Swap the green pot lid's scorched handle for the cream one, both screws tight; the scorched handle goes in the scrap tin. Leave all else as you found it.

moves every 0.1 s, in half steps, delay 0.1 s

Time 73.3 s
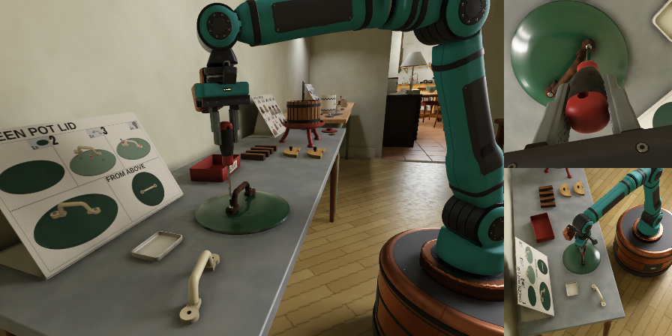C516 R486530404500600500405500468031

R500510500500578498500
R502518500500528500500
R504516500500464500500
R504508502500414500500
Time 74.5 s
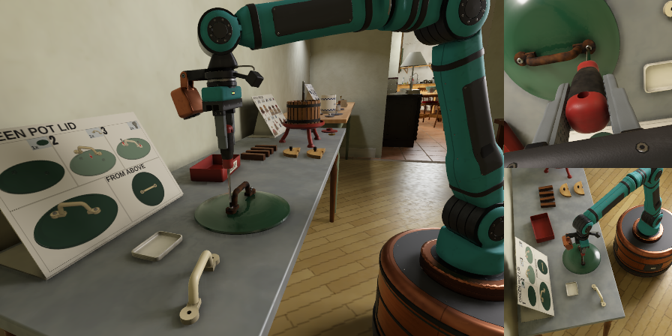C516 R486532405500600500477500403031

R500504504500376500500
R500504502500376500500
R499504502500376500500
R499504502500374500500
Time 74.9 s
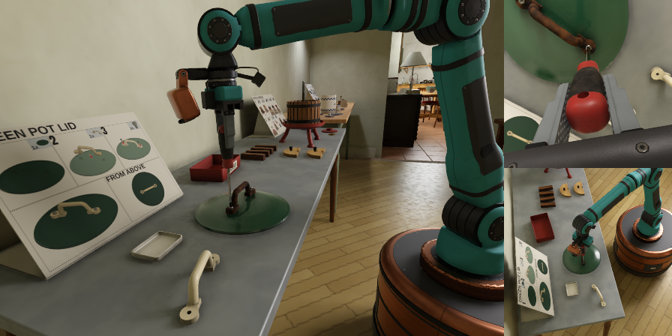C516 R486532405500600500555500416031

R500504503500374500500
R499504503500376500500
R498504501500376500500
R498504500500376498500
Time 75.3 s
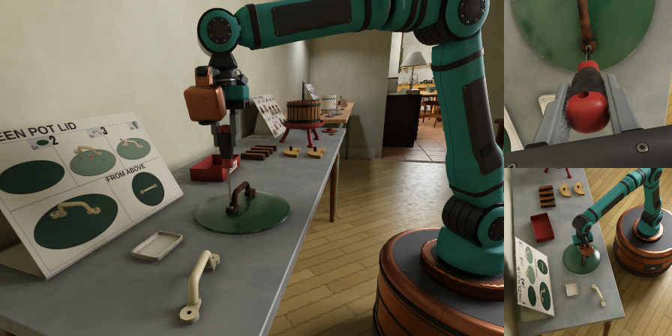C516 R485532406500600500600500492031

R498504498500376500500
R500504498500376500500
R501504498500376500500
R501504498500376500500
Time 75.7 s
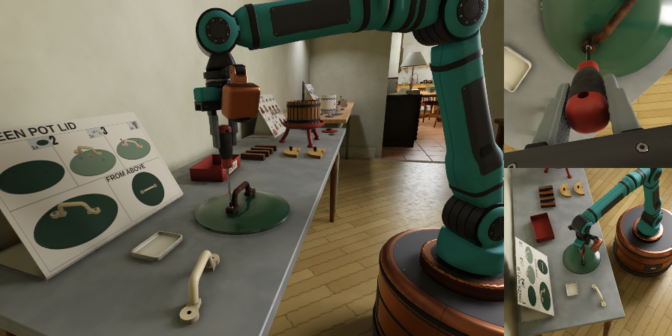C516 R485532405500600500581500559031

R501504499500376500500
R501506497500384500500
R501506497500420500500
hold
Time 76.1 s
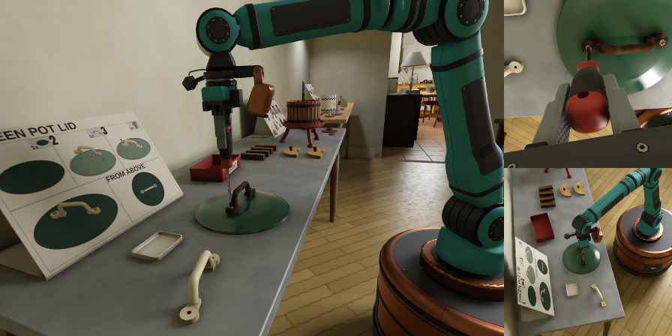C516 R485532405500600500515500599031

R502506500500490500500
hold
hold
R502494500
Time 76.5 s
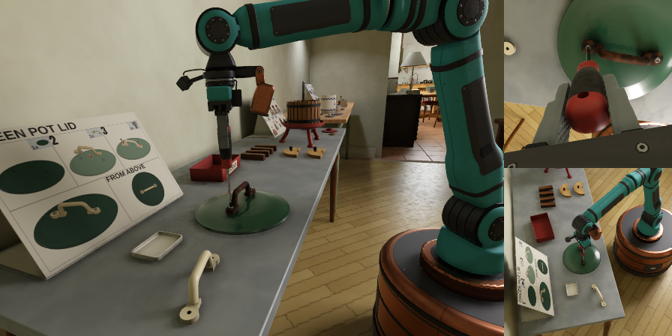C516 R485532405500600500498500600031

R502486500500508500500
R502484502500544500500
R502490502500586500500
R502498504500614500500
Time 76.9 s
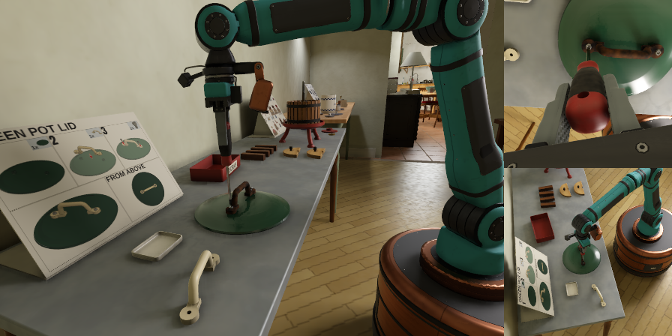C516 R485530405500600500516500599031

R503500503500622500500
R504500503500622500500
R504500502500622500500
R504500501499622502500
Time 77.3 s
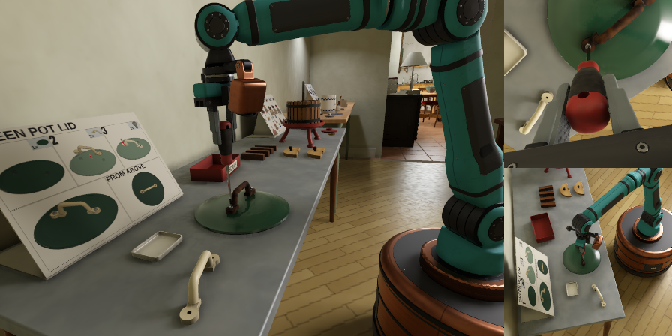C516 R485530405500600500581499558031

R503500502499622502500
R504500501499622502500
R504500500500622500500
R504500500500622500500
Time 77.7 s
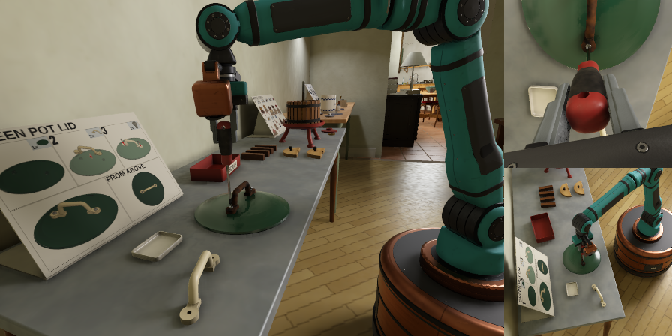C516 R485530406500600500598500481031

R504500499500622500500
R504500500501622502500
R504500499501624502500
R504498498500624500500
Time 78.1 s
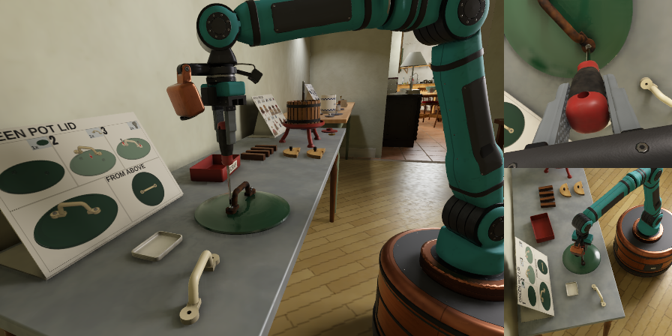C516 R486530405500600500546500411031

R504500497500622500500
R503500497500622500500
R502500496502622500500
R502500498502622500500
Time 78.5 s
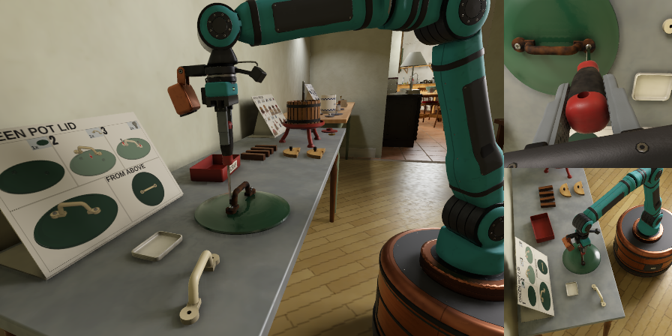C516 R486530405500600500477500403031

R501500497500622500500
R501500497500622500500
R500500497500622500500
R498500499500622500500
